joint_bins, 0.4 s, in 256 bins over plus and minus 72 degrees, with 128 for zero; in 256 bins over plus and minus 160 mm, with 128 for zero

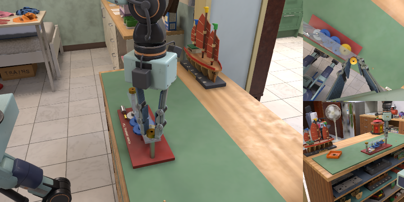R joints 32 26 7 91 -3 64 108, 492 -226 113, -1 0 -100, 75 -66 -1, 24. Torso joints 288. Base. Camera 378 -682 465, 21 83 -51, 97 -26 -2

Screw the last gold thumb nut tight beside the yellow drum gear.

114 128 109 128 137 128 204 28 128 128 128 128
